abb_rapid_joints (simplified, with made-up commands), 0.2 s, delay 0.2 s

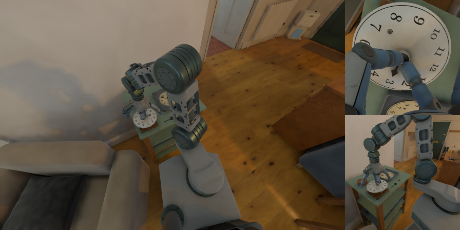R joints -15 -27 8 124 0 48 46, 452 249 95, 0 0 -100, 100 -8 0, 3, tips 0 -13 155, 103 0 153, 0 9 155, -103 0 153. Torso joints 503. Base. Camera 10 151 713, 55 -10 -83, -17 -98 0
MoveAbsJ [-15.0,-26.7,7.7,123.9,0.0,48.4,46.0], v10, fine, tool0;
g_MoveTo 2.9;
Set_thumb [0.0,-12.6,155.1];
Set_index [103.3,0.0,152.8];
Set_middle [0.0,9.3,155.2];
Set_ring [-103.4,0.0,153.0];
Set_torso [503.1];
Set_base [0.0,0.0,0.0];

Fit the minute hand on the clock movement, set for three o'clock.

MoveAbsJ [-15.0,-26.6,7.6,123.8,0.0,48.5,46.1], v10, fine, tool0;
g_MoveTo 33.7;
Set_thumb [0.0,-26.6,157.1];
Set_index [123.0,0.0,139.0];
Set_middle [0.0,26.3,157.2];
Set_ring [-123.9,0.0,138.4];
